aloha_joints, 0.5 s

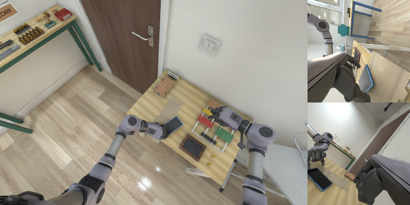R joints 16 20 67 -89 74 90, 530 -187 172, 22 52 -83, 32 76 56, 0, tips 21 44 80, 20 46 124, 5 43 75, -11 40 66, -27 38 60. L joints -2 0 77 -118 71 29, 425 32 40, 60 -38 -71, 46 88 -8, 52, tips 15 0 124, 25 -92 126, 5 -43 74, -11 -40 66, -27 -38 59. Torso joints 635. Base. Head 18 65. Camera 218 19 846, 40 13 -91, 31 -95 0
[-0.027, 0.000, 1.346, -2.066, 1.243, 0.503, 0.54, 0.015, 0.000, 0.124, 0.025, -0.092, 0.126, 0.005, -0.043, 0.074, -0.011, -0.040, 0.066, -0.027, -0.038, 0.059, 0.279, 0.350, 1.170, -1.549, 1.287, 1.564, 0.00, 0.021, 0.044, 0.080, 0.020, 0.046, 0.124, 0.005, 0.043, 0.075, -0.011, 0.040, 0.066, -0.027, 0.038, 0.060, 0.635, 0.000, 0.000, 0.000, 0.316, 1.136]

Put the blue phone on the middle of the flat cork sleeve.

[0.451, -0.070, 0.685, -2.164, 1.423, 0.193, 0.53, 0.015, -0.001, 0.124, 0.024, -0.092, 0.125, 0.005, -0.043, 0.074, -0.011, -0.040, 0.066, -0.027, -0.038, 0.059, 0.278, 0.350, 1.169, -1.548, 1.289, 1.564, 0.00, 0.021, 0.044, 0.081, 0.021, 0.047, 0.125, 0.005, 0.044, 0.075, -0.011, 0.040, 0.066, -0.027, 0.038, 0.060, 0.635, 0.000, 0.000, 0.000, 0.314, 1.136]
